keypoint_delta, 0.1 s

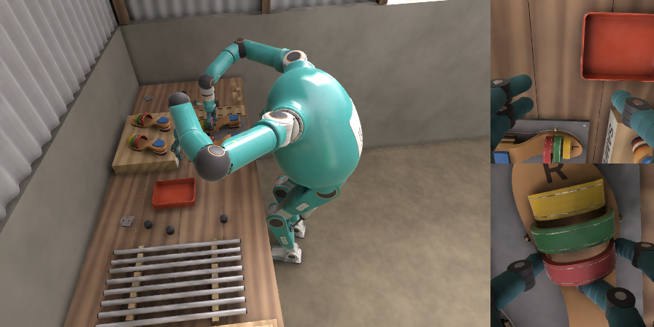R -208 905 1203, -1 100 1, 7 -1 100, 34, tips 0 -33 145, 12 44 146, -12 -7 142. L -233 756 802, 1 100 0, -100 1 -7, 73, tips 0 46 145, 12 -44 146, -12 -44 147. Base. Camera 956, -3 71 71, 100 4 0

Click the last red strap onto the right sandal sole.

R499503498502500519499500482t500533487i500469495m500487491 L500500500504501500495501500t500500500i500500500m500500500 B500500500
